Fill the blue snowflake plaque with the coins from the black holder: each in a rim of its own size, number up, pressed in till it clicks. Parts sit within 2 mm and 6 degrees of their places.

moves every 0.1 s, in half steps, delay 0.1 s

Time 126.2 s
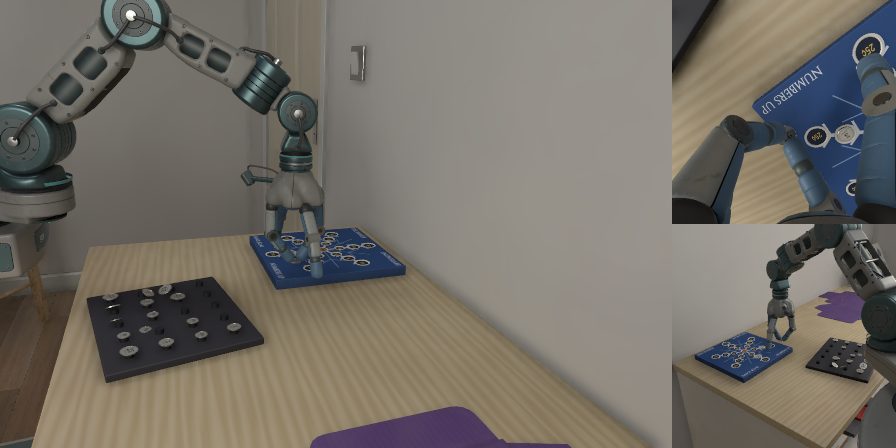C517 R482587474499600500588501547004t500490657i597500656m500513658r403500656e420488464

R525508526
R513504515
hold
R502500500
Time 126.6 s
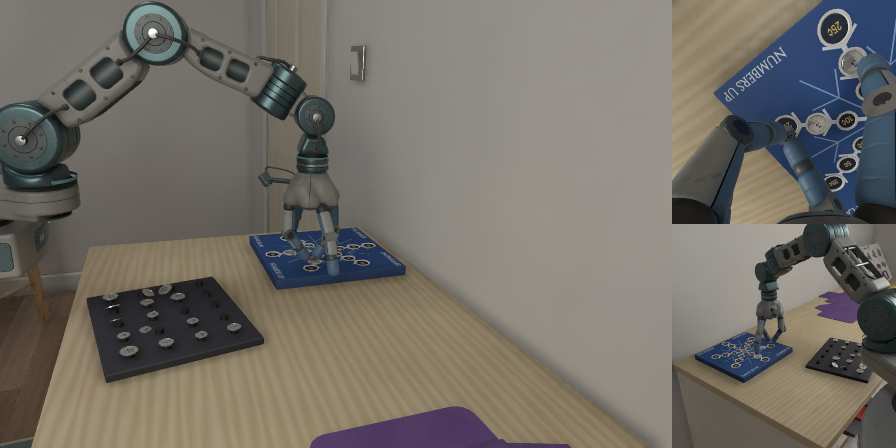C517 R488589480500600500588501547004t500490657i597500656m500513658r403500656e424492469

hold
hold
R498510500
R498520501e504510493
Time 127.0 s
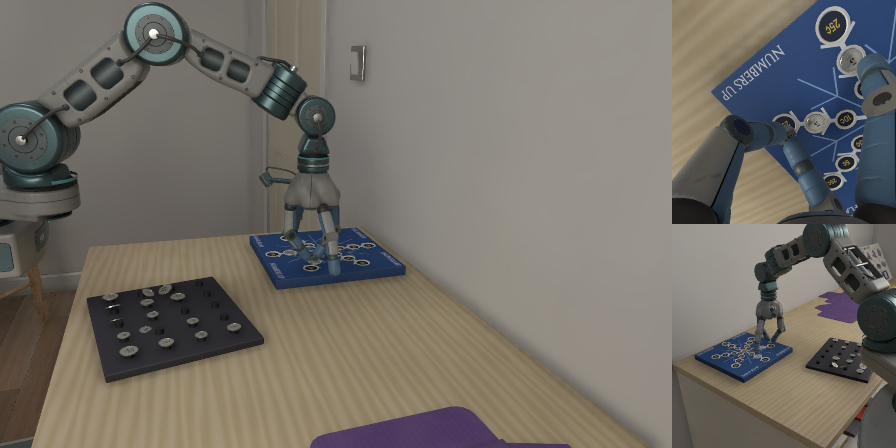C517 R488589480500600500588500547004t500490657i597500656m500513658r403500656e424493469

R500522502e506512493
R502514499e503508497
R500508500e502504500
R500506502
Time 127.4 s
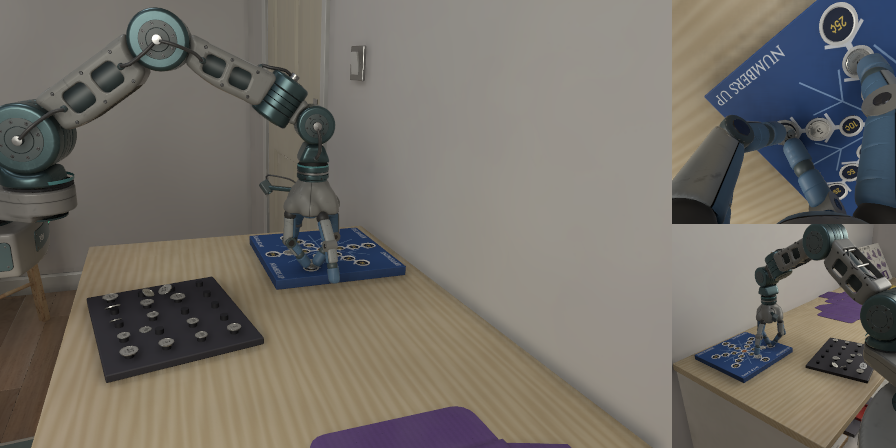C517 R488593480500600500588500547004t500490657i597500656m500513658r403500656e425495468

R500504500
hold
hold
R500500500
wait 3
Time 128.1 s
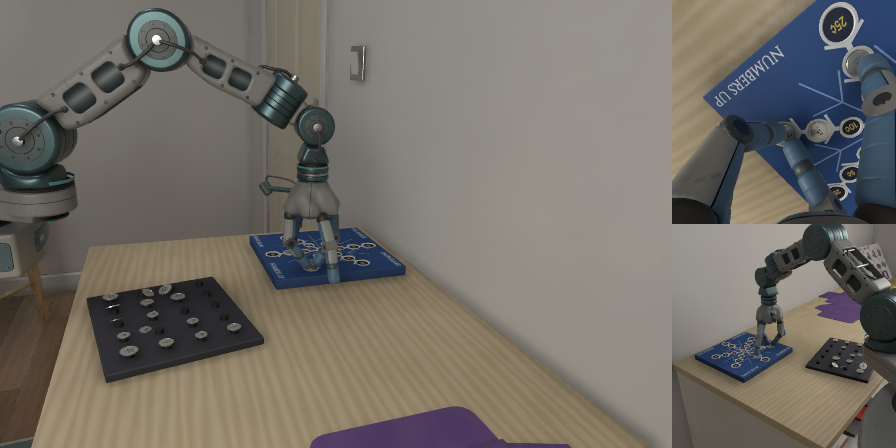C517 R488593480500600500588500547004t500489657i597500656m500513658r403500656e425495468

Rt500508496i501500499m500487493r499500500
Rt500504497i510500494m500492495r490500495
Rt500498499i518500489m500500498r482500489
Rt500495500i520500488m500503500r481500488
Rt500495500i516500489m500504500r483500488
Rt500496501i510500492r488500490
